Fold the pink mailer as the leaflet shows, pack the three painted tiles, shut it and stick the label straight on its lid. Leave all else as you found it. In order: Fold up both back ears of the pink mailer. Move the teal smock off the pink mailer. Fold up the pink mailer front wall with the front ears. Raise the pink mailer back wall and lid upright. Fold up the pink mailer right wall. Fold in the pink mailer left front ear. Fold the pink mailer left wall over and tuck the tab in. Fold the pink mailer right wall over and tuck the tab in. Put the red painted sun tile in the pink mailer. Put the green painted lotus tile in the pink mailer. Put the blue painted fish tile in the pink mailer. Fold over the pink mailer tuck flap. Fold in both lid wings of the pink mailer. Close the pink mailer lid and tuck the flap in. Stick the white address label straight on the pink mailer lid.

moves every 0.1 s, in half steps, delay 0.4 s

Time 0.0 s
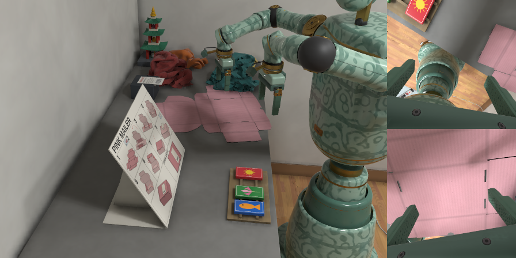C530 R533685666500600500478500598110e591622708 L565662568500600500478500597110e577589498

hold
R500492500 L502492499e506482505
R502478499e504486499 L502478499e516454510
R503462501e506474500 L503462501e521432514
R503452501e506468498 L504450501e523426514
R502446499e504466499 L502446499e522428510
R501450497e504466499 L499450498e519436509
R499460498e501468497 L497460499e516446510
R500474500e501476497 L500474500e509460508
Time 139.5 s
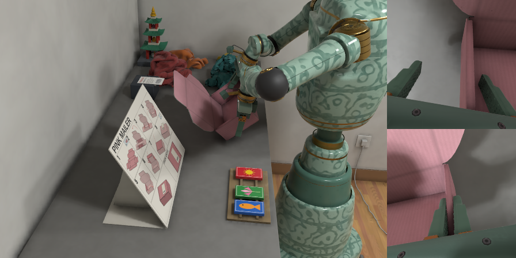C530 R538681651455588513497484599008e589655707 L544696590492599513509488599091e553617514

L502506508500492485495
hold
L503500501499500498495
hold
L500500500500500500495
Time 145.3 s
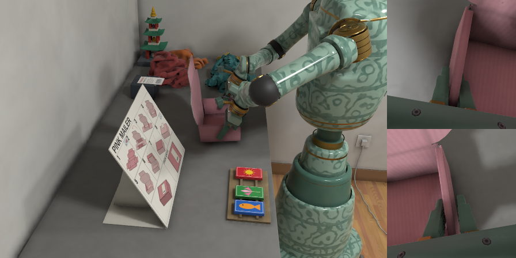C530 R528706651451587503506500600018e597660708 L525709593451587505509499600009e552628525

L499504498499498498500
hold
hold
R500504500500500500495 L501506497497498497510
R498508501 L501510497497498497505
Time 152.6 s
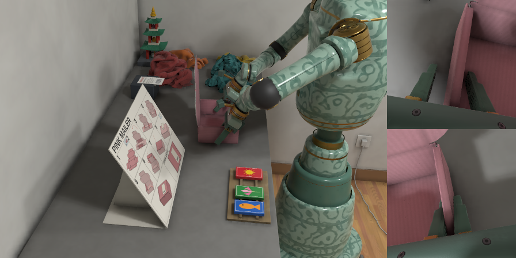C530 R524709651441581503506500600009e598661708 L525711592449586504508500600046e552630526

hold
hold
hold
hold
hold
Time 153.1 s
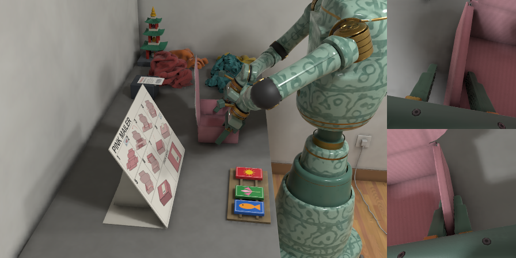C530 R524709651440580503506500600009e599661708 L525711592448586504508500600046e552630526

hold
R502508499499500496505
R503490501
R499482503
R502490499
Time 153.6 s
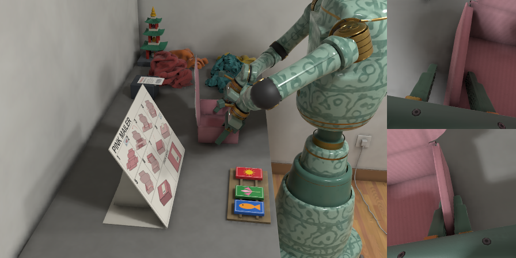C530 R524709651440580503506500600009e599661707 L525711592448586504508500600046e552630526

R502504499
R500512500
R500516500e498498501
R501514497
R502510499
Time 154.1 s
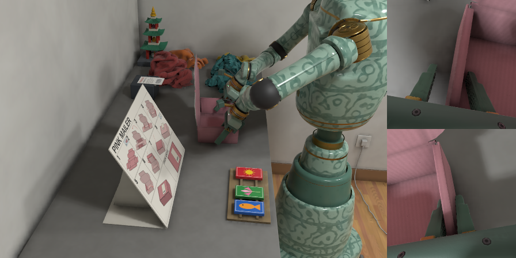C530 R524708651442581503506501600014e599661708 L525710592449586504508500600046e552630526

hold
R502508499
hold
hold
R502498499
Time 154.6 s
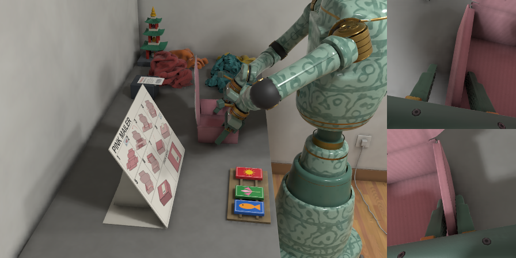C530 R524710651442581503506501600014e598661708 L525711592449586504508500600046e552630526

R502490499 L500500500500500500460
R500488500 L500498500500500500460
L500498500500500500463
hold
hold
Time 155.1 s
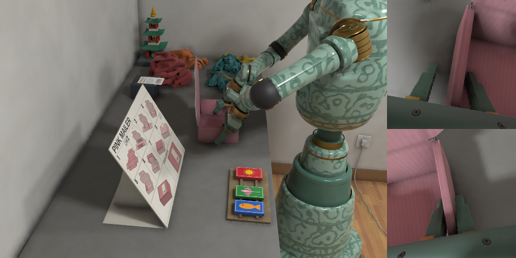C530 R524709651442582503506501600014e598661708 L524711592449586504508500600037e552630526

R501500504 L502500499
R502500506
R500504506
R499512504
R501518504
R501518504
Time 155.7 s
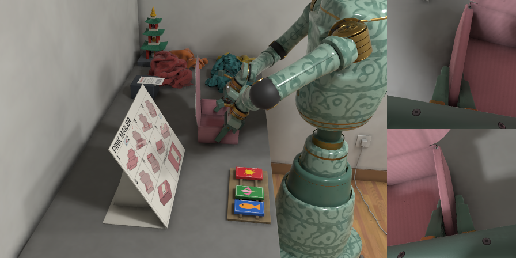C530 R524709651442581503506501600014e599661708 L524711592449586504508500600009e552630526

R501522504
R501526504501500502500
hold
hold
hold
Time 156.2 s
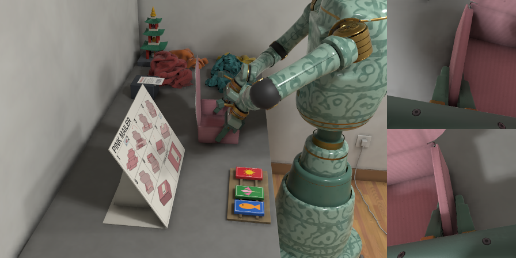C530 R524710651442581502506501600014e599661708 L525711592449586504507500600009e552630526

R499518504502500506495
R500516506
hold
R499514509
hold
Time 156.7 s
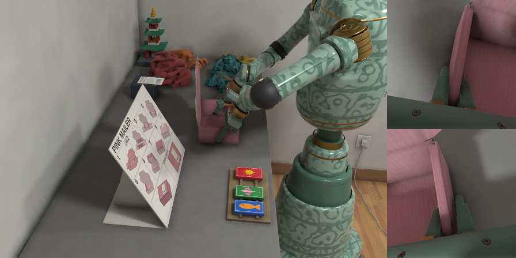C530 R525711651444582502506502600014e599661708 L525711592449586504507500600009e552630526

hold
R499518509
R499522509
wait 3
R499520509
R499516509
R499512509
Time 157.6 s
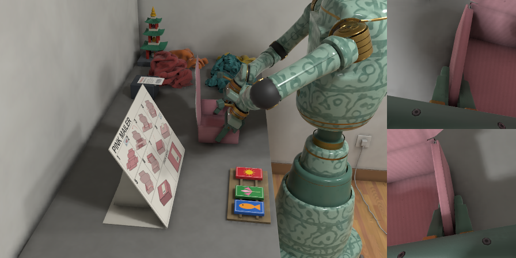C530 R525711651444583502505502600010e599661708 L525711592449586504507500600009e552630526

R499510509
R499506509
R499502509
R499500509
R498498507
hold
R498500507
hold
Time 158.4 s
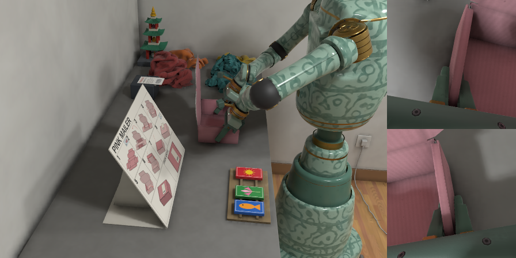C530 R525710651443582502506501600011e599661708 L524710593448586504508500600009e552630526

hold
R499500509 L500502494
R499498511e499492511 L500502492
hold
L501502489
R499504509 L501502489
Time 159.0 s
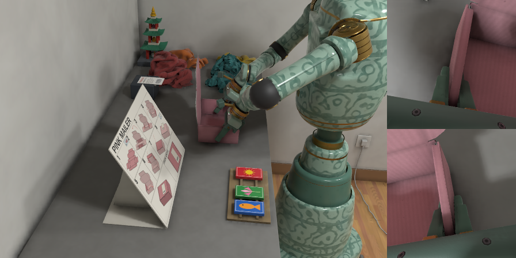C530 R525710651442582503506501600010e599661708 L524710593448586504508500600009e552630526

R499510511
R499514511
R501520510
R501524510
R501526510
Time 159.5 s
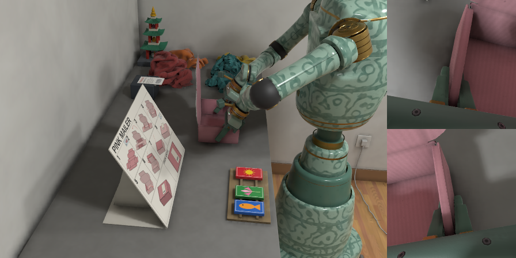C530 R524710651442581503506501600010e599660708 L525710593449586504507500600009e552630526

hold
hold
hold
R500522506 L498500494
R499518503501500504526 L497500499
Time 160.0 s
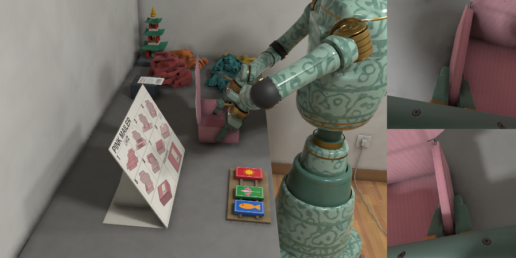C530 R524711651443582502506501600010e598660708 L525710593449586503507500600009e552630526

hold
hold
hold
R499514503
R499508503
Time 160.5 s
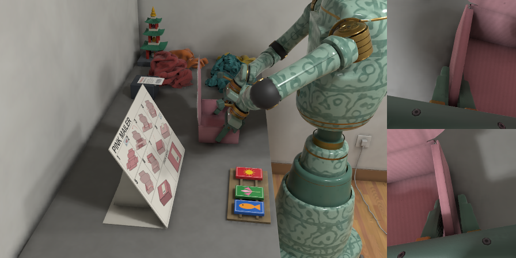C530 R525711651444583502506501600036e598661707 L525711593449586504507500600009e552630526

R499500503
R499492503
R499486503
hold
hold
hold
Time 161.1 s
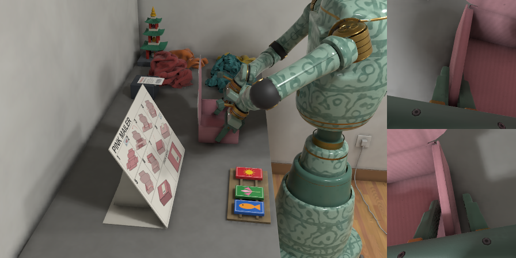C530 R525710651443582503506501600036e599661708 L524711593449586504507500600009e552630526

hold
hold
R502498499
hold
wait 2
R520458498 L502496499500500500523
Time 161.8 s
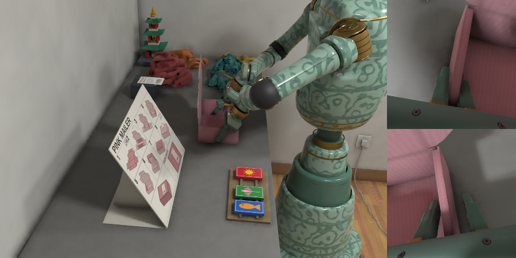C530 R524709651442581503506501600036e599661708 L524711592449586504508500600009e552630526

R539414498e507494517 L502494499
R544398505500502500500e504490520 L502492499
R539402511500500500500e501490516 L502494499
R529420518503494497500e498486521 L502494499e495492504
R520438523506486494500 L506488500
R513458521508476491500 L516458499
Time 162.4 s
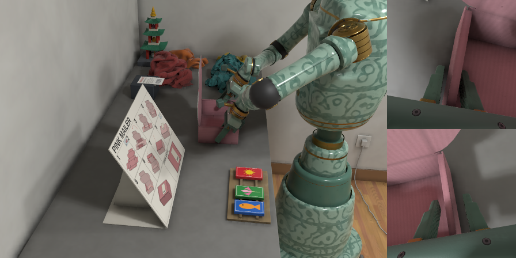C530 R531694651441581502506501600036e600659711 L525710592449586504508500600032e552630525

R509472516510468491500 L528426496
R506478513511466488500 L534408489e494454475
R508482512511466488500 L533408479498500501540
R507482515511466488500 L529438458497508499540
R507480515511466488500 L522472443494516495540
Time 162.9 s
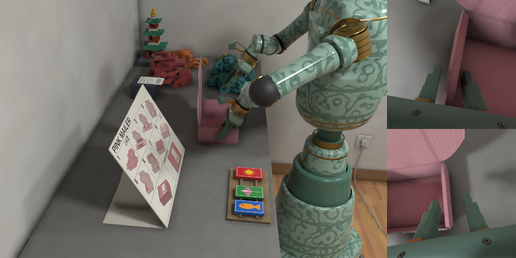C530 R536679656446584497488496599036e599653719 L528700592449586504508500600032e552625523

R507480515511466488500 L516492445491524492534
R507482515511466488500 L512500457489532491500
R507482517511466488500 L510502464489536491500
R507482517511466488500 L510504464489536491500
R509480516511466488500 L511504461489534491500e528474462
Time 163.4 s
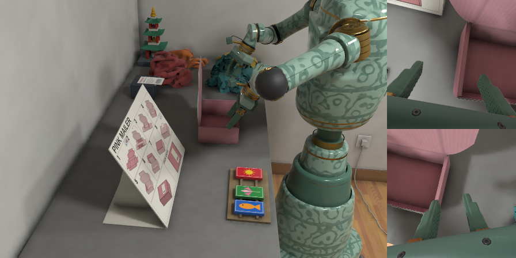C530 R538674660456590491459490591036e596644726 L535686582451587506517503599105e556615509

R507480517511466488500 L511506461489534491500
R507482517511466488500 L510506464489536491500
R507482517511466488500 L510506464489536491500
R508480519511468488500 L509504462489534491500
R510480518511468488500 L511504461489534491500
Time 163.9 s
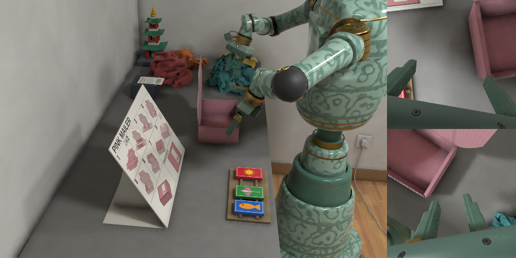C530 R540669664470595488431487571036e593636729 L538687572461591512549510587106e565609497

R508482519511466488500 L511504461489536491500
R507480517511466488500e485480498 L511506461488536489500
R507480517511466488500e484480496 L509506462489536491500
R508480519511466488500e485476498 L511506461489536491500
R508480520511466488500 L510504459489536491500e524500484
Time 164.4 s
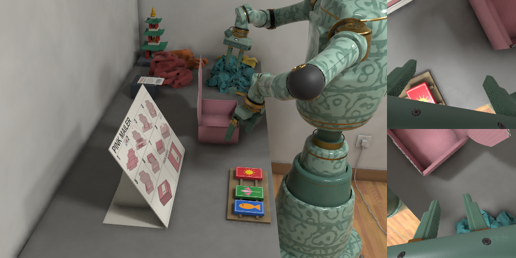C530 R542663669485598490411490544036e590629731 L540689561473595513576512564106e573605490

R506482519511470488500 L510504459489534491500
R504488511506482492500 L510504459489534491500
L509504460489536491500
L509504460489536491500
L510504459489536491500
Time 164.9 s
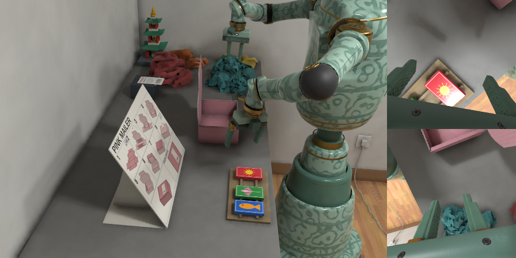C530 R544658674498600497401498512036e586623731 L543690551486598511594510534106e579604486

L510504459489536491500
L509504462489532491500
L506502477492520494500
L502500493497506499500
hold
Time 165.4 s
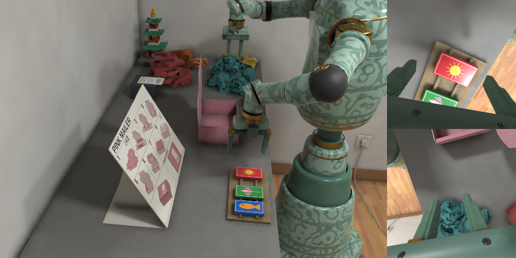C530 R544657675500600499400500507036e586622731 L546692539497600504600503500106e583603484

hold
L507536502
L514572504e483532512
L513576502
L506560500
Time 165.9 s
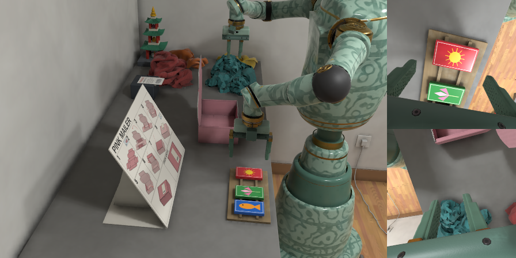C530 R544657675500600499400500507036e586622731 L547692535500600500599500487106e584603483

L502536499
L500518500
hold
hold
L502498499501500502472
